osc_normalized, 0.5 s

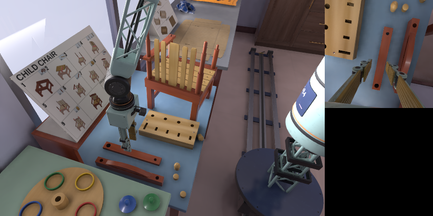R 794 311 81, 0 -1 -100, -7 100 -1, 53. Base. Camera 479 778 819, 24 -68 -70, -94 -33 0

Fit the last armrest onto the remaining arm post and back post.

[-0.027, 0.070, -0.108, 0.000, 0.000, -0.080, 0.40, 0.000, 0.000, 0.000]
